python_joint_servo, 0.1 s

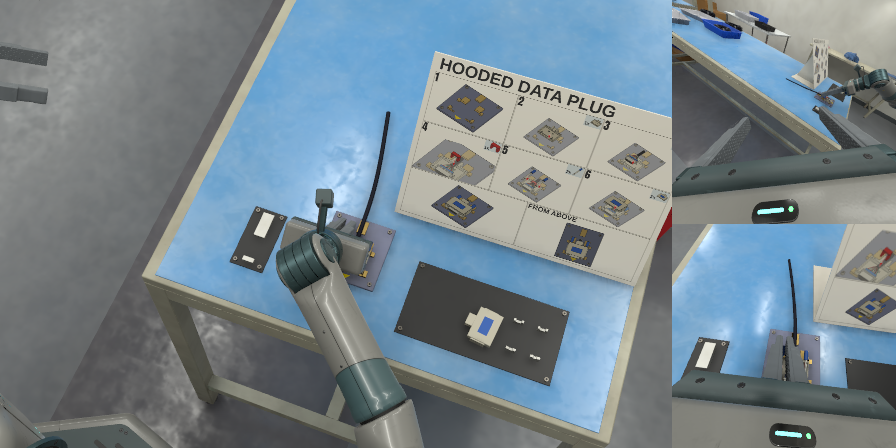R joints 53 38 -60 115 -144 78 47, 685 -138 786, 62 20 -76, 31 -95 0, 6. L joints 3 45 29 122 -86 76 -1, 532 378 937, 64 -67 -38, -53 -74 43, 128. Torso joints 587. Base. Camera 140 -539 2102, 36 28 -89, 62 -78 1
right.servo_j([0.932, 0.661, -1.049, 2.015, -2.511, 1.362, 0.824])
right.gripper.move(0.006)
left.servo_j([0.047, 0.783, 0.513, 2.133, -1.497, 1.328, -0.011])
left.gripper.move(0.128)
torso.move(0.587)
base.move(0.000, 0.000, 0.000)

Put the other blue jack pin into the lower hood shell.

right.servo_j([0.929, 0.660, -1.050, 2.012, -2.515, 1.361, 0.826])
right.gripper.move(0.000)
